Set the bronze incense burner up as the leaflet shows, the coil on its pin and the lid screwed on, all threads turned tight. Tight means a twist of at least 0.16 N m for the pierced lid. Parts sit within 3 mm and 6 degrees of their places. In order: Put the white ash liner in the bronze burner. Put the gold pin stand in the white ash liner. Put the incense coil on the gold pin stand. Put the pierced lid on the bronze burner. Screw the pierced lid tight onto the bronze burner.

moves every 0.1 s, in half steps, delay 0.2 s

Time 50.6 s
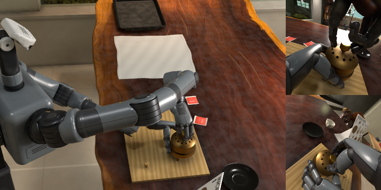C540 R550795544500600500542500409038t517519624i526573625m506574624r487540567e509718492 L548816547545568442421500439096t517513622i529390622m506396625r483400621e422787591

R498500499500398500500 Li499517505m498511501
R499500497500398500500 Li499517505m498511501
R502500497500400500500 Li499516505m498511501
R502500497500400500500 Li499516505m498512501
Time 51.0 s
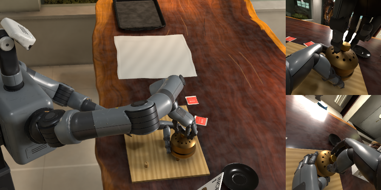C540 R550795544500600499597500476038t517519624i526573625m506574624r487540567e506711471 L548816547545568442421500439096t517513622i529391622m506396625r483400621e421787591

R501500498500402500500e474508425 Li499516505m498512501
R502500497502416501500 Li499516505m498512501
R504502498502438501500 Li499516505m498511501
R504502498502468501500 Li499516505m498512501
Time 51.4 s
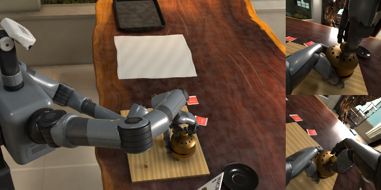C540 R549795544500600499588500547038t517519624i526573625m506574624r487540567e501712455 L548816547545568442421500439096t517513622i529390622m506396625r483400621e421787591

R504500498502490501500 Li499516505m498512501
Li500516505m498512501
Li500516505m498512501
Li500516505m498512501
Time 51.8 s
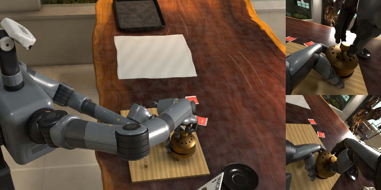C540 R549795544501600499580500560038t517519624i526573625m506574624r487540567e500714453 L548816547545568442421500439096t517513622i529390622m506396625r483400621e421787591

Li500516505m498512501
R503502499 Li500516505m498512501
R506504499 Li500516505m498512501
R503502499 Li500516505m498512501
Li500516505m498512501
